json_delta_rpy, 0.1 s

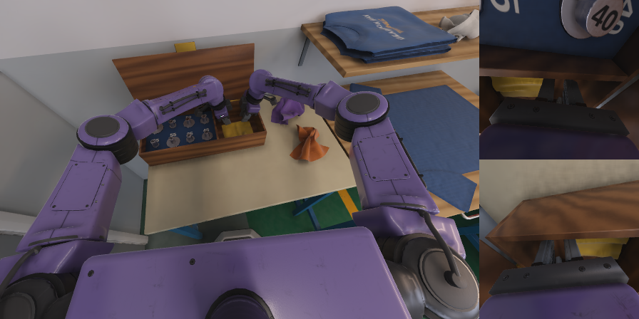R 665 -81 47, 16 27 -95, -98 -10 -19, 22. L 655 0 47, 21 -22 -95, 97 14 18, 22. Base. Head -6 60. Camera 116 -7 608, 49 -5 -87, -10 -100 0

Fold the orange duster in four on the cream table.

{"right": {"position": {"x": -1.5, "y": -0.6, "z": 5.4}}, "left": {"position": {"x": -1.4, "y": 0.0, "z": 6.4}}}
